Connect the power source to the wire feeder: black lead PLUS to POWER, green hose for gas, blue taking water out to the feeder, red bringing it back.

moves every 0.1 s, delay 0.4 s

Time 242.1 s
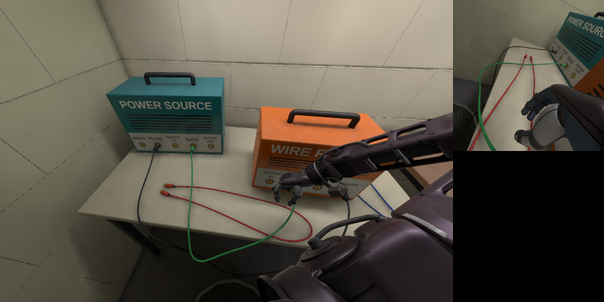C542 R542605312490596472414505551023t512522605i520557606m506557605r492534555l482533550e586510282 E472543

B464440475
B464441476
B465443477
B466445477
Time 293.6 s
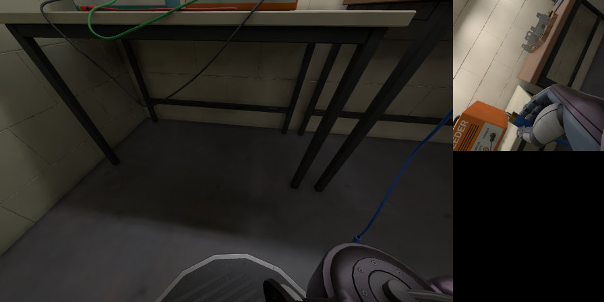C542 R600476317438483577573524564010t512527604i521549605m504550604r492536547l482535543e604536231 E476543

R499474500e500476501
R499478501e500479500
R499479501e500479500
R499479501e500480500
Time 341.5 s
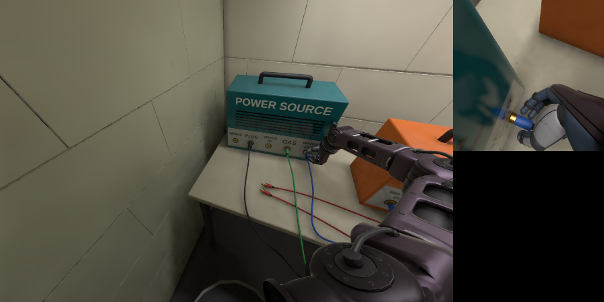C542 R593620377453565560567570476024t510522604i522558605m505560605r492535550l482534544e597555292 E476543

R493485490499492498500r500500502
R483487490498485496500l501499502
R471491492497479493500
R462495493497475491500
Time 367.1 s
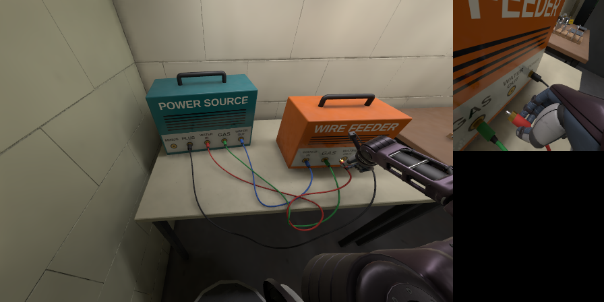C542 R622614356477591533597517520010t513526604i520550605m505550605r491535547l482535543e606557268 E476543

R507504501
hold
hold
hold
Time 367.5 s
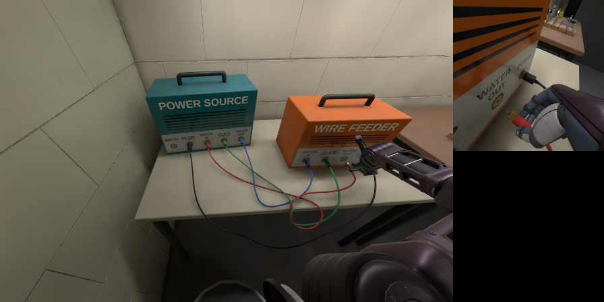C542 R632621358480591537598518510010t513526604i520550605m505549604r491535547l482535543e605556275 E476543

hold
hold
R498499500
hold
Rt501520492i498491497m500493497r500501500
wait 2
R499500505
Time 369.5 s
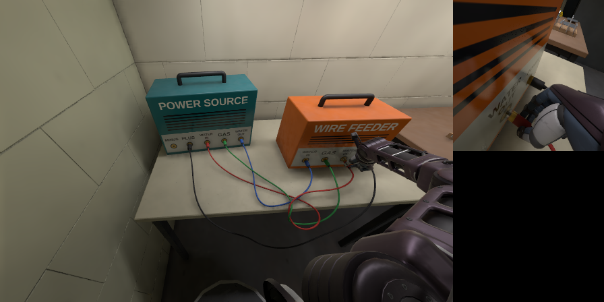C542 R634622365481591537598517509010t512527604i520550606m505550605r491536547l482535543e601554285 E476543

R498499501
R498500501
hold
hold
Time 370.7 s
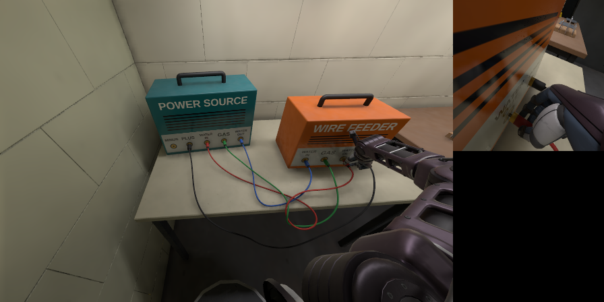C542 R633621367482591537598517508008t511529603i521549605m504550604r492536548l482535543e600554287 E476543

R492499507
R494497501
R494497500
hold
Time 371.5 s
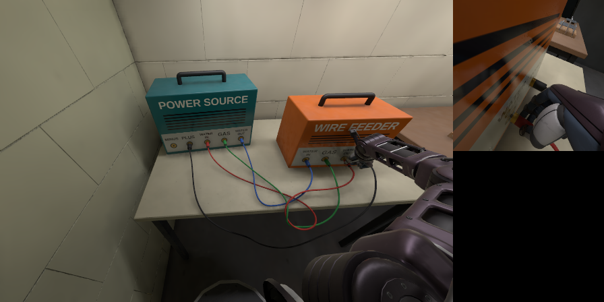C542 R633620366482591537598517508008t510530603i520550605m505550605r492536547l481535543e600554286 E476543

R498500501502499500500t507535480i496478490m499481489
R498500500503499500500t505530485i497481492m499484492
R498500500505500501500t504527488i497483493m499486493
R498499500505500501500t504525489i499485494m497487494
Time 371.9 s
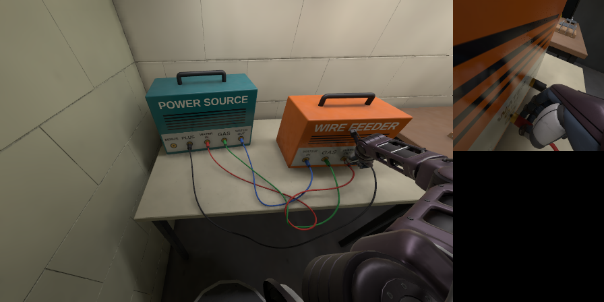C542 R633620366482591537598517508008t511530603i520550605m505550605r492536547l481535543e600554286 E476543

R497499500505500500500t504524490i501487495m497489495
Rt505520492i497489496m499489495
Rt503510495
R498501500t503510496
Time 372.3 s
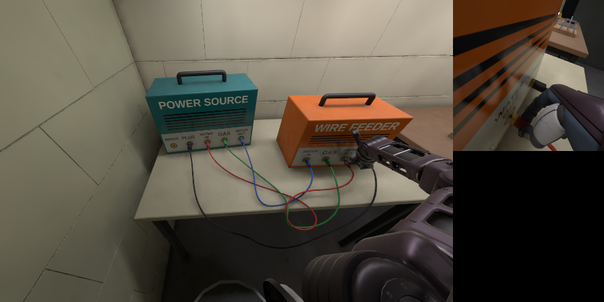C542 R634620366481589541598517508008t510528604i519548605m507549605r492536547l481535543e601554284 E476543

Rt501495504i501499501m500499502r500497509l501498507
hold
Rt501498503m500498501r500498507
R499500500t501500500m500499500
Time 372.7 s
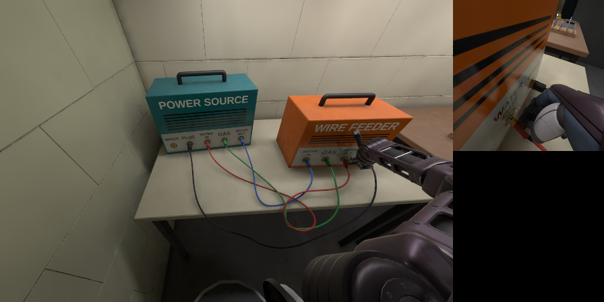C542 R633619366482588544598516509000t512540600i518542604m505544603r492536547l481535543e602554282 E476543

Rt502510496i499494498m499495497r500501499l500500499
Rt503518492i497490496m499491495r500500497l500500498
Rt503520490i497489495m499489494
Rt503519491m499490495r500500498l501500498
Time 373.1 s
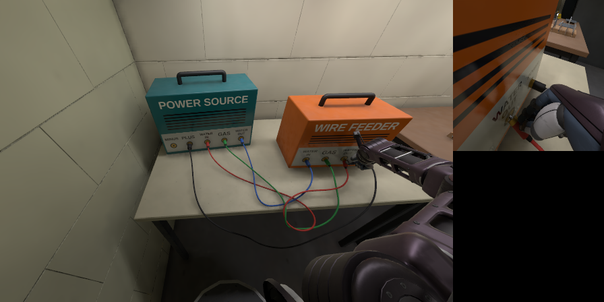C542 R633619366481588544598516509000t512536604i520542605m506543605r492534555l482533549e602554282 E476543

Rt503517492r500500498
R498498499t502510495i496495497m501495497
R497496498t500494501i498505500m501507501r500500501l500500501
R497496496502503500500t499479504i500515502m501519504l500500502
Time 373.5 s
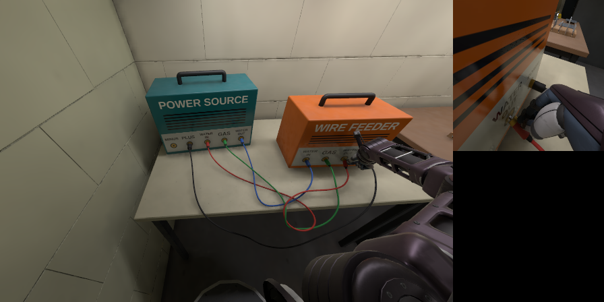C542 R633619366481588544598516509000t512539603i520541605m505542604r492534553l482533548e602554282 E476543

R497498493504509500500t499474504i501517501m501523505l500500503
R496500492505512500500i501516501r500500502l500500501
R496501492505512499500t499483503i499509500l500500502
R496501494505510499500r500500502
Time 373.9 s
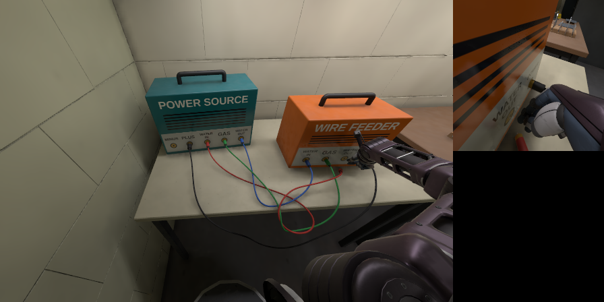C542 R633619365481588544598516509000t514546600i520541604m504536600r492534552l482533547e602554281 E476543

R497500496503508500500
hold
R498499499501502500500
hold
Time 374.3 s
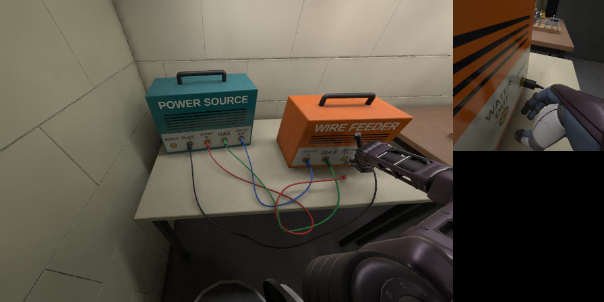C542 R632619363490584553599516494024t513521604i520558605m505558605r492534554l482533549e604555278 E476543

R499500499
hold
R499499499499501500500
R498498496497504502500
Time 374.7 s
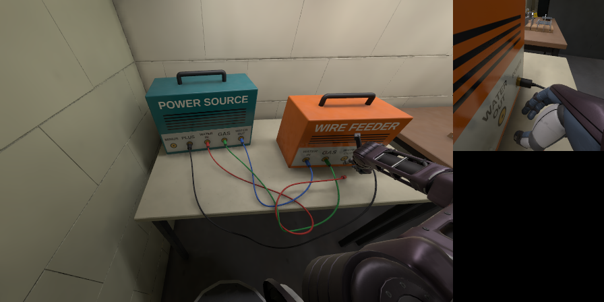C542 R632619362493583555598516489026t513520604i520558605m505559605r492534555l482533550e604555277 E476543

R498497493494508505500
R498496490492512508500
R498496488492515509500
R498496487492516511500
R498497487492517512500
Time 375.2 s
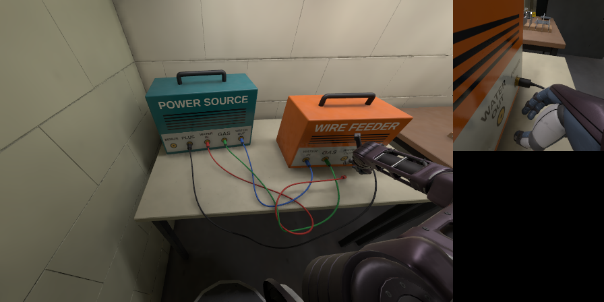C542 R632619361493584554598517487026t513520604i520558605m505559605r492534555l482533550e604555277 E476543

R498499488492518513500
R498501490493518514500
R498502491494517515500
R498504492495517515500
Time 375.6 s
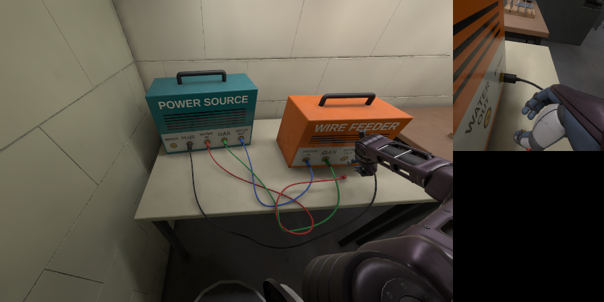C542 R632618356492588546590526466026t513520604i520558605m505559605r492534555l482533550e603554279 E476543

R498505492497516515500
R498505492499516515500
R498504493500514513500
R498503493500511510500
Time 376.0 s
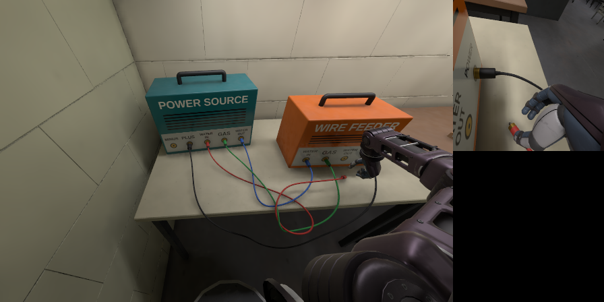C542 R631618353486590541575537444026t513520604i520558605m505559605r492534555l482533550e601553284 E476543

R498501495500507507500
R498501497501504505500
R498500498501502502500
hold
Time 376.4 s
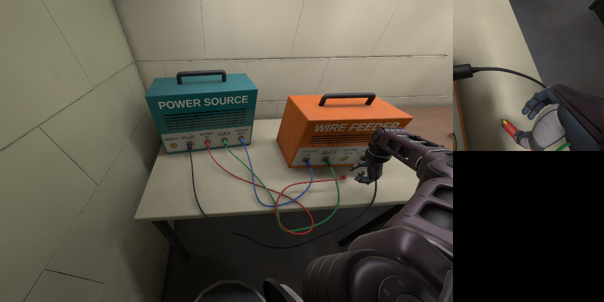C542 R630620349476587542550548428026t513520604i520558605m505559605r492534555l482533550e599553289 E476543

hold
hold
hold
R497499498 B500499500
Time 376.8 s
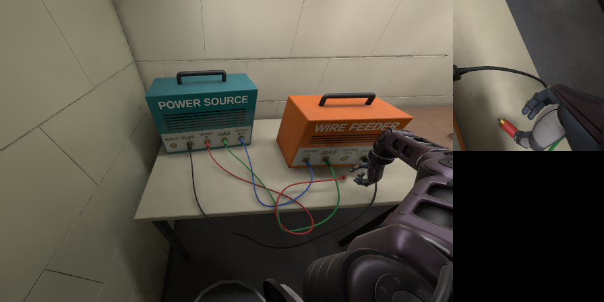C542 R630621348472584546538554425026t513520604i520558605m505559605r492534555l482533550e598553290 E476543

R496499497 B500497500
R495499497 B501495500
R493500496 B501494500
R491500495 B501492500
R490499494 B501491500
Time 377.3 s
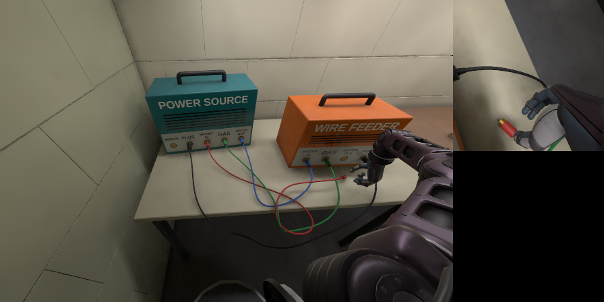C542 R630621348472585546538553425026t513520604i520558605m505559605r492534555l482533550e599553289 E476543

R489499493 B502489500
R487499492 B502488500
R486499492 B502487500
R486499491 B502486500
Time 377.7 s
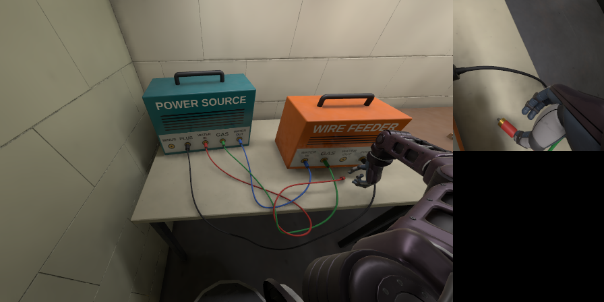C542 R627621346472585546539553425026t513520604i520558605m505559605r492534555l482533550e600553285 E476543

R485499491 B502485500
R484500490 B502484500
R484500490 B502484500
R484499490 B502484500
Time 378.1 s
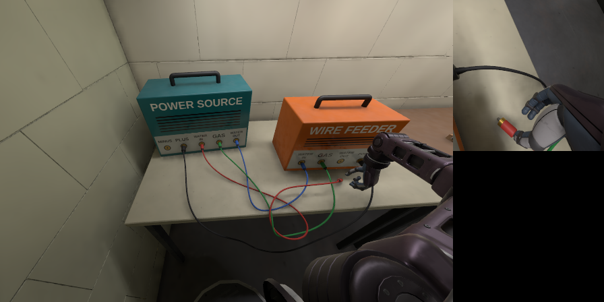C542 R622621343472585546539553425026t513520604i520558605m505559605r492534555l482533550e602554279 E476543

R484499490 B502484500
R484499491 B502484500
R484500491 B502485499
R485500491 B502486499
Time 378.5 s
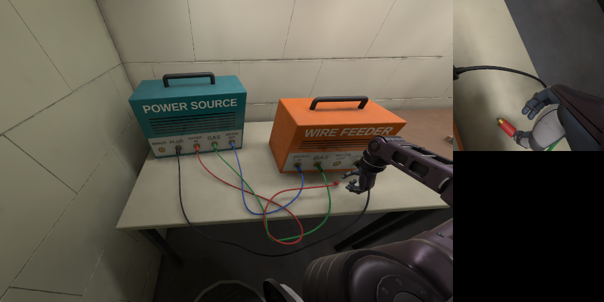C542 R616621340472584546538553425026t513520604i520558605m505559605r492534555l482533550e604554273 E476543

R486499491 B502486500
R487499493 B502487500
R488500494 B502488500
R489499494 B501490500
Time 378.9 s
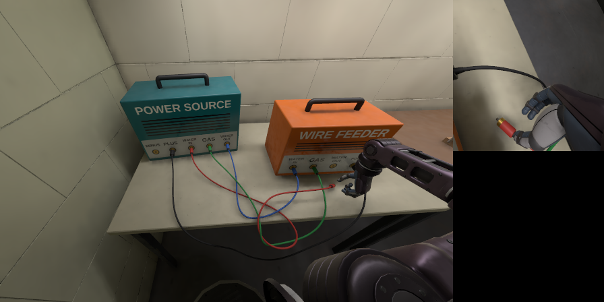C542 R611621336472585546539553425026t513520604i520558605m505559605r492534555l482533550e606554269 E476543

R490499494 B501491500
R492499495 B501493500
R494500497 B501494500
R495500498 B501496500
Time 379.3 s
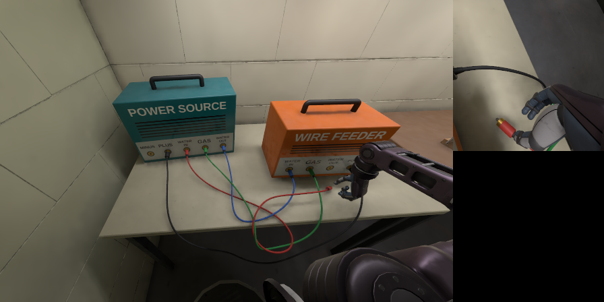C542 R605621333472585546538553425026t513520604i520558605m505559605r492534555l482533550e606554266 E476543

B500498500
hold
hold
hold
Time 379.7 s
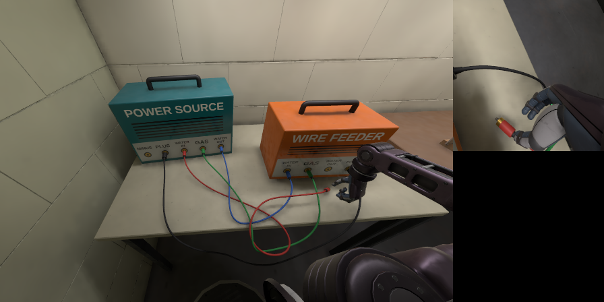C542 R603621331472584546538553425026t513520604i520558605m505559605r492534555l482533550e607554264 E476543

hold
R499502502498501502500
R499504504496502505500
R499506506495503507500e497495517
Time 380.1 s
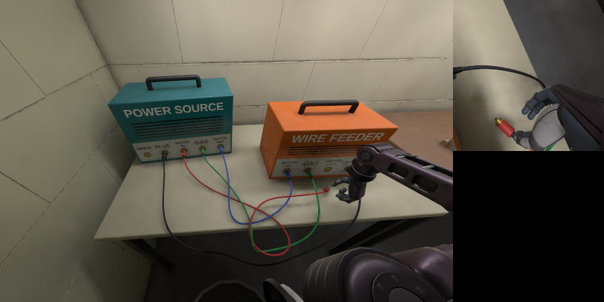C542 R602621331472584546538553425026t513520604i520558605m505559605r492534555l482533550e607554264 E476543

R499507507495504508500e496493519
R499507507495504508500e495495520
R498508506495504509500e495497520
R498508505496504507500e495498518
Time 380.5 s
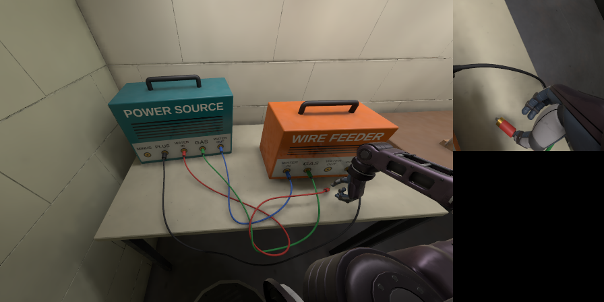C542 R602622332469585543534552422026t513520604i520558605m505559605r492534555l482533550e607554267 E476543

R497509505497503505500e495500516
R495509505
R494509505500500501500
R495507504
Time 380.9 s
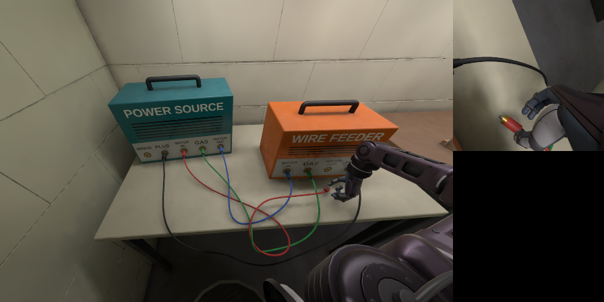C542 R602626335461583539524550417026t513520604i520558605m505559605r492534555l482533550e605552274 E476543

R497505502
hold
R498500500
hold
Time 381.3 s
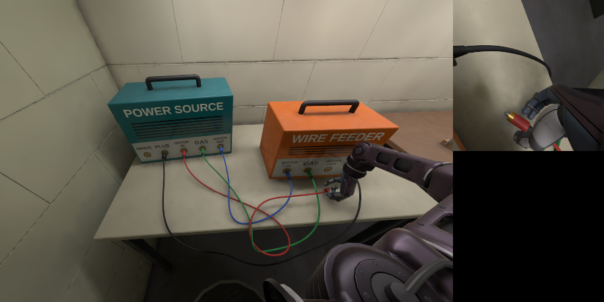C542 R600629337459583538520550416026t513520604i520558605m505559605r492534555l482533550e603552280 E476543

hold
hold
Rt500505500i500496500m500495500
hold
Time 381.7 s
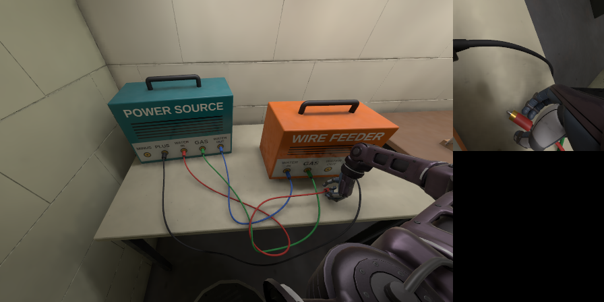C542 R600630337459583539520550416026t513520604i520558605m505559605r492534555l482533550e603552281 E476543

Rm500495500
Rt500504500i500496500m500495500
Rt500504500i500496500m500495500
Ri500496500m500495500
Rt499500500i500499500m500499499
Rt500508497i499498499m500496498r500500499l500500499
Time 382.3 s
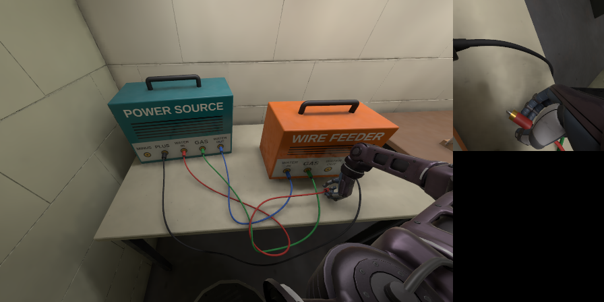C542 R600630337459583539520550416017t513525604i520555605m505554605r492534555l482533550e603552281 E476543

Rt501517494i499494498m499493496r500500498l500500498
Rt502522492i499491497m499490496
Rt502519493i499491497r500500497l501500498
Rt502519493i498490497m500489495l501500498
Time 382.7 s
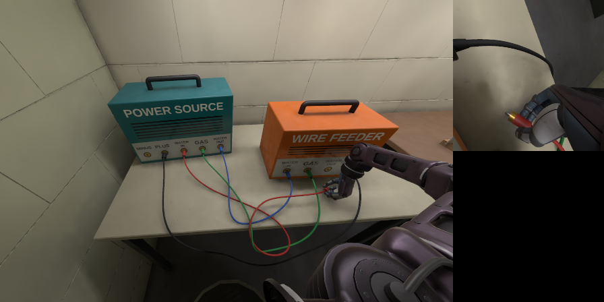C542 R600630337459583539520550416013t513525605i520552605m505551606r492534555l482533550e603552281 E476543

R500497499500501499500r500500498
R501492497501501498500r500500498l500500498
R502487496501501496500
R503485495502499494500m499490495r500500498l500500498
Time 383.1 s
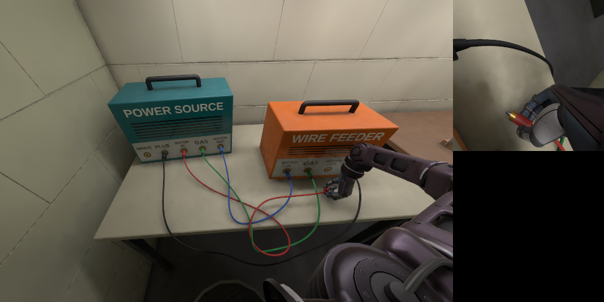C542 R600630337459583539520550416010t513528604i520552605m505551605r492534554l482533549e603552281 E476543

R503486496502496492500
R503488497503492491500r500501498l500500498
R503491498504489490500
R503494497504485489500
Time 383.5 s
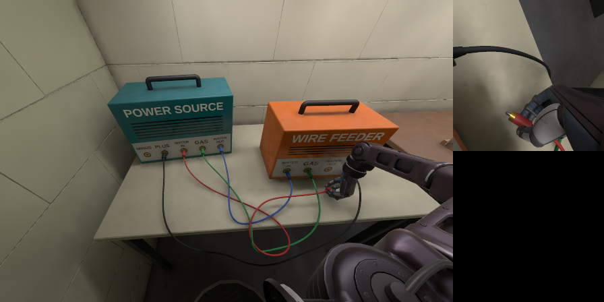C542 R600628337461583539521550416010t513528604i519551605m506550605r492534551l483533546e604551278 E476543

R502495498505483489500
R502495498507483490500r499501499l500501499
R502495498508483490500e500479493
R503496498508483491500e500475494
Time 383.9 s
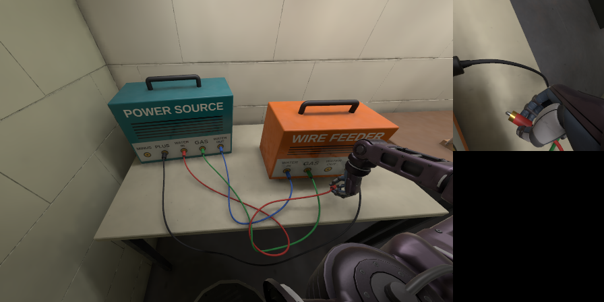C542 R603623335468586540535550421010t513528604i519551605m506550605r492534549l482533544e605550274 E476543

R502497501508482492500e500483494
R503497504508482494500
R503498505508481495500
R503499507507481496500
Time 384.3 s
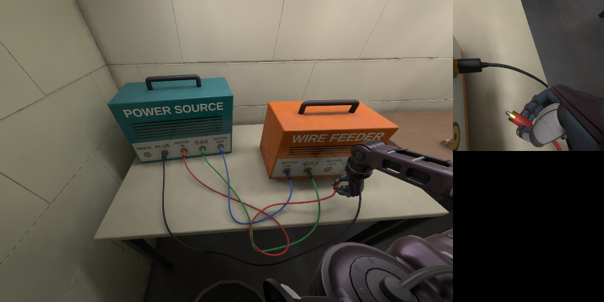C542 R604621334472587541560549437010t513528604i519551605m506550605r491535548l482534543e606546269 E476543

R502499509507481497500
R503500510507480497500
R503500510507481498500
R502500508506484499500
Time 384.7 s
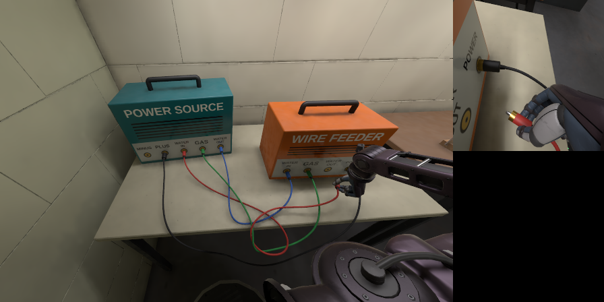C542 R605620336469585543578548460010t513528604i519551605m506550605r491535548l482534543e606541266 E476543

R502499507505488499500
R501499505504491499500
R500499503502495500500
R499500501501498500500
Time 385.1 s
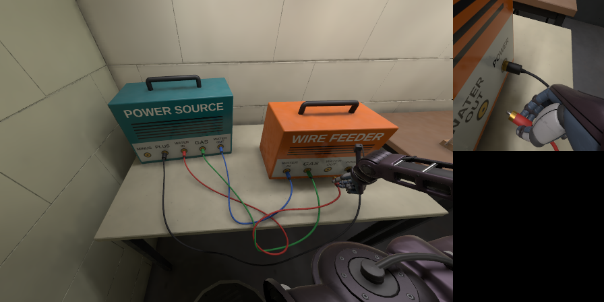C542 R607621340461582541587547488010t513528604i519551605m506550605r491535548l482534543e607541265 E476543

hold
hold
hold
R498500506501497500500
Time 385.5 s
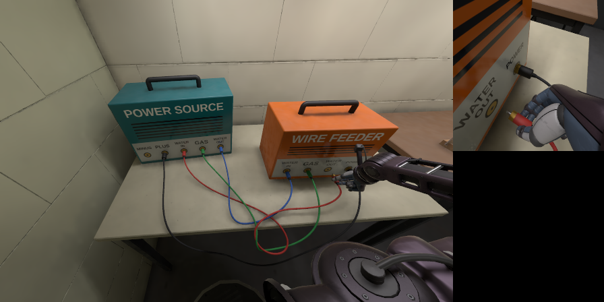C542 R607620342456580540588547503010t513528604i519551605m506550605r491535548l482534543e607541264 E476543

R497501512502495500500
R497501515502495500500
R497501515501496500500
R498500511
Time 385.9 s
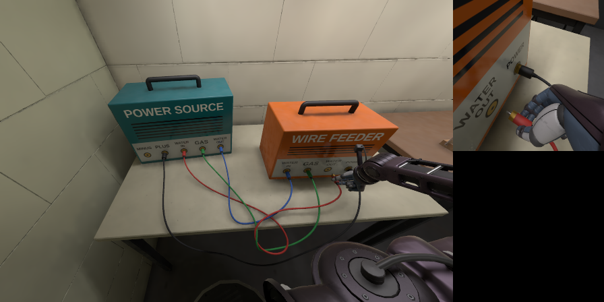C542 R607621342456580540588547503010t513528604i519551605m506550605r491535548l482534543e607541264 E476543

R498500507
R499499503m499491496r500501499l500501500
R499498502
R500498502
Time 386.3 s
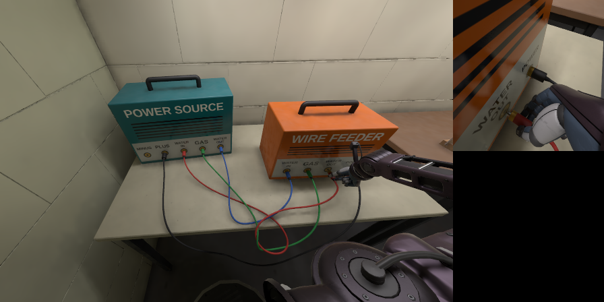C542 R606621348453579538588547510010t513528604i519551605m506550605r491535548l482534543e606543268 E476543

R500497502
R500497502
R500497502
hold
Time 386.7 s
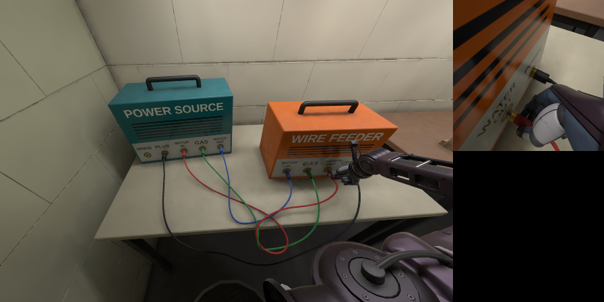C542 R607621349453579538588547510010t512528604i519551605m505550605r491536547l482535543e606543270 E476543

R498500501
hold
hold
hold
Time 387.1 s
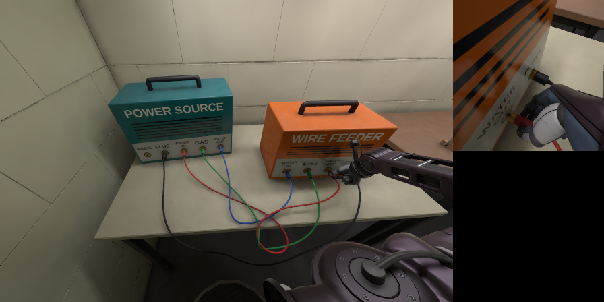C542 R607620349453579538588547510010t512528604i519551605m505550605r491536547l481535543e606543269 E476543

R494499506t505532484i498484493m499485493r500500501
R491499511t509544468i497476487m499477486
R490500515t510546464i497474485m499476485
R490500517t510546464i497472485m500476485
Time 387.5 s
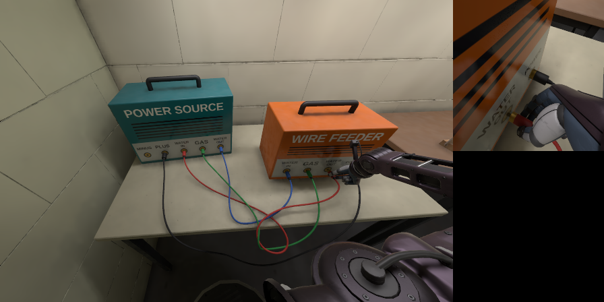C542 R607620349453579538588547510010t512528604i519551605m505550605r491536547l481535543e606543269 E476543

R489500519i497473486m500475483r500500499
R488501519
R489500517t510543465m499475483
R498494509t509535470i496471484m499482487
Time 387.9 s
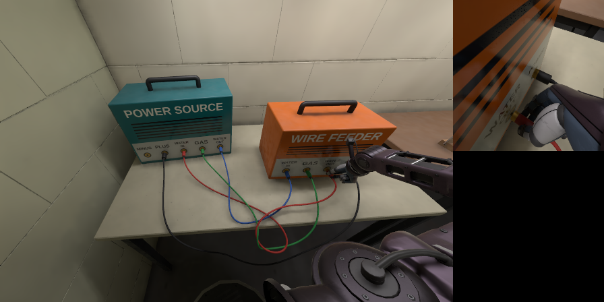C542 R605621351453580538588547509008t512530604i518552605m504550605r491536548l481535543e605544272 E476543

R502492500
R505491492
R505491491
hold
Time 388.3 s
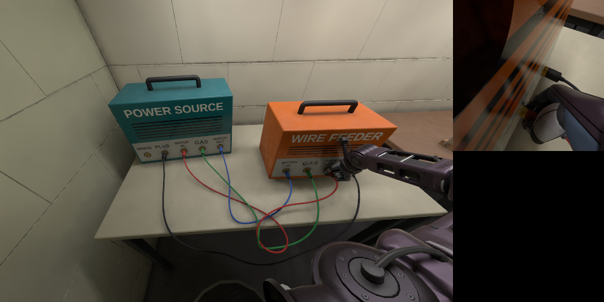C542 R603622354453580537588547509000t512540600i518551605m504541601r491536547l481535543e604546275 E476543

hold
hold
R503494495t506531477i496474488m499487492
R502498495t504526483i496478491m499490495
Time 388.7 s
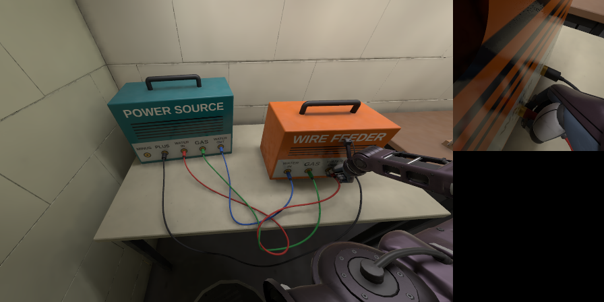C542 R604622351452580537587548510000t514540600i520551605m505540601r491536547l482535543e605544271 E476543

R502500495t503521488i497481493m500493497
R502501496t502519490i497483493m500494497
Rt501517491i497484494m500495497
Rt501515493i498486495m501497499
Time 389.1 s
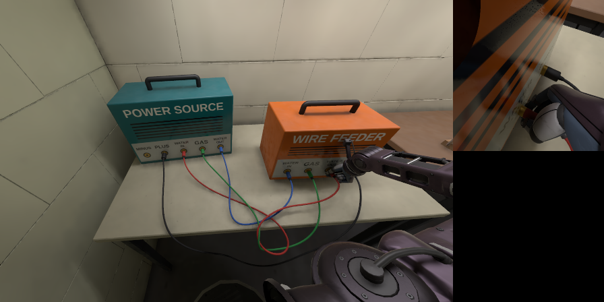C542 R604623351452579537587548511000t514540600i519551605m505539601r491536547l482535543e605544271 E476543

Rt501514493m501498499
Rt501514494i498488496
Rt501514494
R499499499500500500500t501513494m500498499
